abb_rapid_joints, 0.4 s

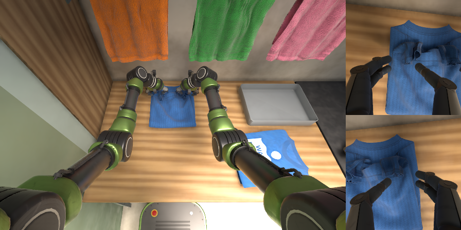R joints -7 34 61 39 -74 85, 745 -84 101, 35 0 -94, 0 -100 0, 51, tips 0 -35 146, 12 34 146, -12 33 147. L joints -6 34 61 40 -74 84, 745 92 102, 35 0 -94, 0 -100 0, 50, tips 0 34 145, 12 -33 147, -12 -33 147. Torso joints 668. Base. Head 0 57. Camera 106 0 860, 54 0 -84, 0 -100 0
T_ROB_R: MoveAbsJ [-6.5,34.1,60.8,39.3,-73.9,84.6], vmax, fine, tool0;
T_ROB_R: g_MoveTo 50.9;
T_ROB_R: Set_thumb [0.0,-34.6,145.6];
T_ROB_R: Set_index [11.5,33.5,146.5];
T_ROB_R: Set_middle [-11.5,33.4,146.8];
T_ROB_L: MoveAbsJ [-5.6,33.8,61.4,39.7,-74.4,84.2], vmax, fine, tool0;
T_ROB_L: g_MoveTo 49.8;
T_ROB_L: Set_thumb [0.0,33.9,145.3];
T_ROB_L: Set_index [11.5,-32.9,146.8];
T_ROB_L: Set_middle [-11.5,-33.2,146.8];
Set_torso [667.7];
Set_base [0.0,0.0,0.0];
Set_head [0.1,57.4];

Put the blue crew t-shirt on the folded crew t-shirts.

T_ROB_R: MoveAbsJ [-7.0,31.5,65.1,38.8,-73.2,88.8], vmax, fine, tool0;
T_ROB_R: g_MoveTo 41.1;
T_ROB_R: Set_thumb [0.0,-29.6,145.6];
T_ROB_R: Set_index [11.5,28.5,146.5];
T_ROB_R: Set_middle [-11.5,28.4,146.8];
T_ROB_L: MoveAbsJ [-5.0,32.2,64.4,39.3,-77.8,81.5], vmax, fine, tool0;
T_ROB_L: g_MoveTo 40.0;
T_ROB_L: Set_thumb [0.0,28.9,145.3];
T_ROB_L: Set_index [11.5,-27.9,146.8];
T_ROB_L: Set_middle [-11.5,-28.2,146.8];
